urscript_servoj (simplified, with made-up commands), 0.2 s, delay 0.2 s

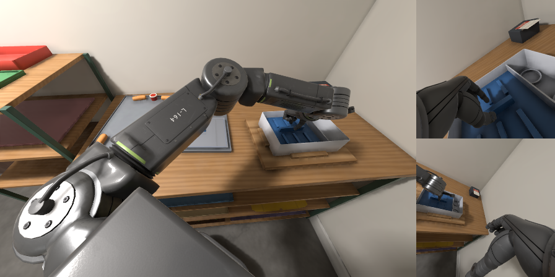R joints 15 132 17 109 -55 70 -153, 399 -318 389, 0 0 -100, 100 0 0, 81, tips 13 -10 103, 18 89 104, 3 90 105, -11 90 102, -24 88 86. L joints 102 -2 -110 62 70 -80 111, 647 -23 95, 12 -9 -99, -76 -65 -3, 12, tips 13 -22 105, 13 -56 106, 5 -37 61, -9 -33 55, -18 -33 50. Torso joints 625. Base. Head 33 48. Camera 119 41 473, 56 36 -75, 54 -84 0
right: servoj([0.2678, 2.3004, 0.3001, 1.8938, -0.9587, 1.2267, -2.6748])
right: rq_move(0)
right: set_thumb([0.013, -0.010, 0.103])
right: set_index([0.018, 0.089, 0.104])
right: set_middle([0.003, 0.090, 0.105])
right: set_ring([-0.011, 0.090, 0.102])
right: set_little([-0.024, 0.088, 0.086])
left: servoj([1.7748, -0.0270, -1.9246, 1.0845, 1.2189, -1.3937, 1.9311])
left: rq_move(218)
left: set_thumb([0.013, -0.022, 0.105])
left: set_index([0.013, -0.056, 0.106])
left: set_middle([0.005, -0.037, 0.061])
left: set_ring([-0.009, -0.033, 0.055])
left: set_little([-0.018, -0.033, 0.050])
set_torso([0.625])
set_base([0.000, 0.000, 0.0000])
set_head([0.5729, 0.8440])

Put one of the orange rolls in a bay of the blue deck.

right: servoj([0.2667, 2.3022, 0.3019, 1.8919, -0.9573, 1.2275, -2.6752])
left: servoj([1.9581, 0.1728, -2.0724, 1.3264, 1.3535, -1.3025, 1.8852])
left: rq_move(219)
left: set_middle([0.005, -0.037, 0.062])
set_base([0.000, 0.000, -0.0001])
